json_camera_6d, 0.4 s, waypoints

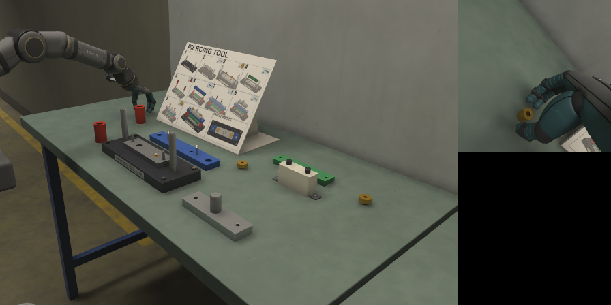R -320 -157 1552, -3 92 40, 76 -24 61, 31, tips 13 18 104, 20 61 105, 6 62 105. Base. Camera 500, 2 -92 -40
{"arm": {"position": [-0.320, -0.157, 1.552], "rotation": [-0.654, -0.319, 0.686, 0.756, -0.244, 0.607], "gripper": 0.031, "thumb": [0.013, 0.018, 0.104], "index": [0.020, 0.061, 0.105], "middle": [0.006, 0.062, 0.105]}, "base": [0.000, 0.000, 0.000]}

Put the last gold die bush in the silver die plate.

{"arm": {"position": [-0.320, -0.157, 1.552], "rotation": [-0.654, -0.321, 0.685, 0.756, -0.244, 0.607], "gripper": 0.022, "thumb": [0.013, 0.022, 0.104], "index": [0.020, 0.056, 0.105], "middle": [0.006, 0.057, 0.105]}, "base": [0.000, 0.000, 0.000]}
